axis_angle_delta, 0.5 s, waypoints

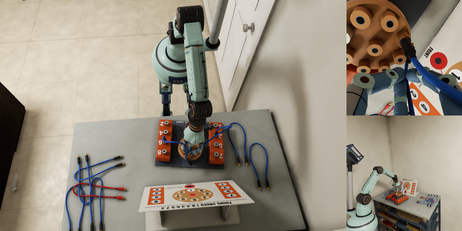R 600 -12 141, 30 -13 -94, 95 -7 31, 4, tips 0 -7 146, 7 8 146, -13 0 146. Base. Camera 1010 -122 1213, -49 4 -87, 8 100 0

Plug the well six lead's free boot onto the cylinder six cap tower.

position: 0.5 -0.5 -0.5; rotation: -0.88 0.39 -0.29 0.1; gripper: 1.3; thumb: 0.0 -0.5 0.1; index: 1.0 -0.4 0.0; middle: 0.1 0.6 0.0
base: 0.0 0.0 0.0
